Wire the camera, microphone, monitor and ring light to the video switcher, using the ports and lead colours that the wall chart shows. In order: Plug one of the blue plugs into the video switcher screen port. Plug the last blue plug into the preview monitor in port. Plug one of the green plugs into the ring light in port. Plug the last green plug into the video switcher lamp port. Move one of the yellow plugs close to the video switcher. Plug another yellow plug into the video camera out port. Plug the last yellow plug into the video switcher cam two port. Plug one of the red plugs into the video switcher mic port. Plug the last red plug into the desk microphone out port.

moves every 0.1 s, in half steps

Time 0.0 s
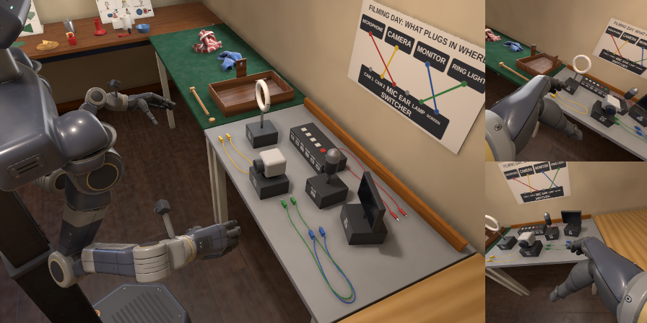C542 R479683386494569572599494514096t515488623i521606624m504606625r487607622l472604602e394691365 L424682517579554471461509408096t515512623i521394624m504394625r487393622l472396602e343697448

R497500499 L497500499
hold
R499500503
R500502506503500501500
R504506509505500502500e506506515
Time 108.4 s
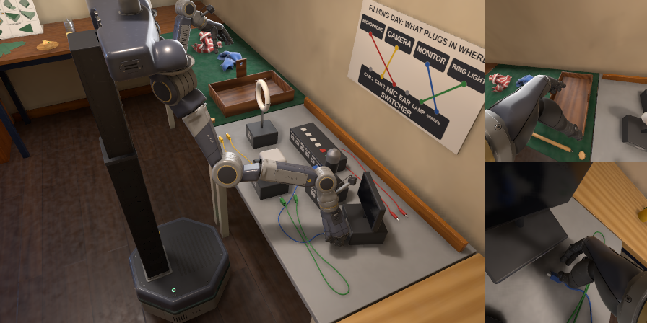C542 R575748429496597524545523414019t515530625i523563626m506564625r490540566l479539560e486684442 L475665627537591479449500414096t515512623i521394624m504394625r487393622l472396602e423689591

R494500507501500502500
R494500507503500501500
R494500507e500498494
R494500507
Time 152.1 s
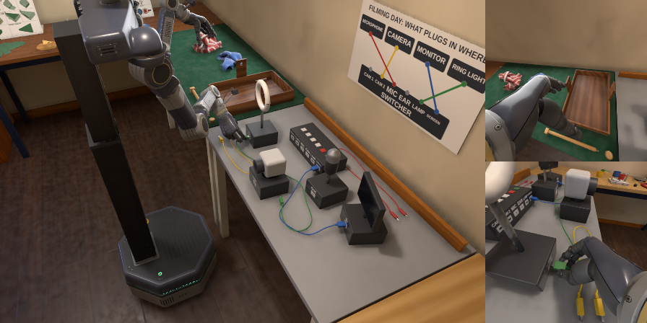C542 R496745563548587514524503403010t518533625i525561627m504555624r490543556l478542551e452691507 L454665649537591479450500414096t515512623i521394624m504394625r487393622l472396602e402689612

R511500500
R513500501
R514498503500502500500t503537482i495475490m501486492
R515498505500504500500t504540480i494474489m501484491
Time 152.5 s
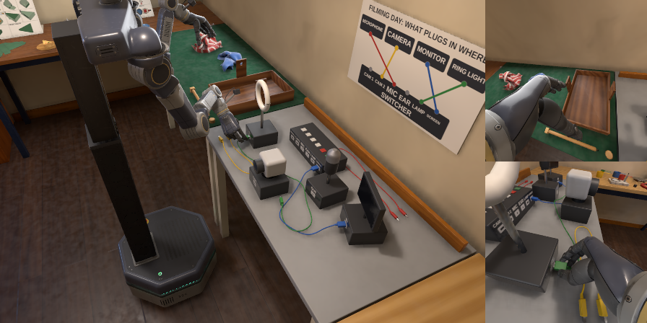C542 R497745563547587514523502403010t516534625i521562627m504556625r490543556l478542551e453690509 L453665649537591479450500414096t515512623i521394624m504394625r487393622l472396602e402689612

R515500505500506500500t505543476i496471487m501482489
R515500505
R515498505502502499500i492472488m499481490
hold
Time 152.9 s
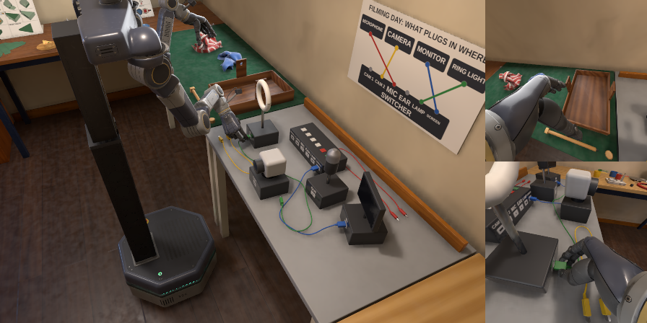C542 R498745563547587512520503402010t516535625i525561627m504557625r490543556l478542551e454689510 L454665649537591479450500414096t515512623i521394624m504394625r487393622l472396602e402689612

R512498502
hold
hold
R509500501501488502500
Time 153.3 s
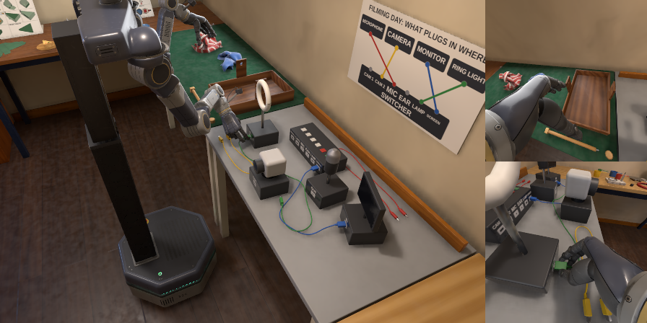C542 R498745563547588513521503402009t515535624i525562628m504557625r490543556l478542551e454689511 L454665649537591479450500414096t515512623i521394624m504394625r487393622l472396602e402689612

R511498500500480504500
R510498503501494502500
R510500504501508497500
R512500504501498497500
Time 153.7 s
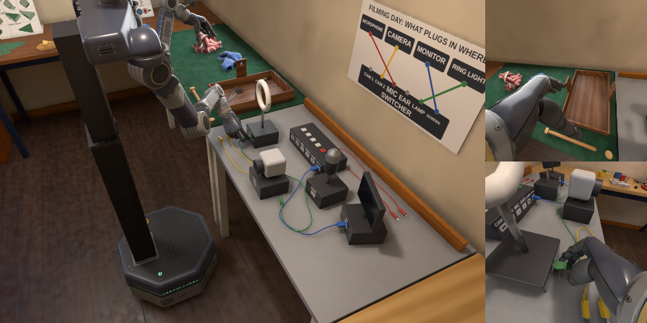C542 R499745563545588514524503403009t515535624i525562628m504557625r490543556l478542551e454690509 L454665649537591479450500414096t515512623i521394624m504394625r487393622l472396602e402689612

R514500503500486500500
R512500504500494500500
R510500504503506497500
R510500504503506497500
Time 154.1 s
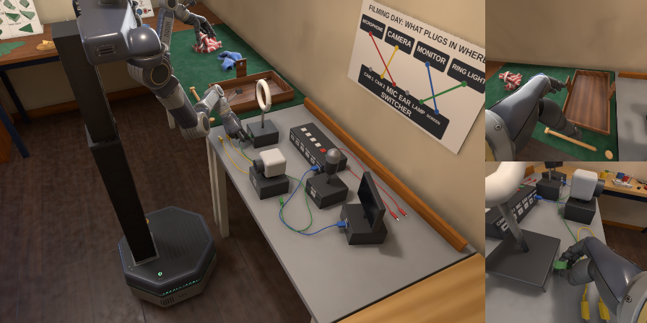C542 R499745563545588515526503403009t515535624i525562628m504557625r490543556l478542551e453690509 L453665649537591479450500414096t515512623i521394624m504394625r487393622l472396602e402689612

R512500504501502497500
hold
hold
R511498506
hold
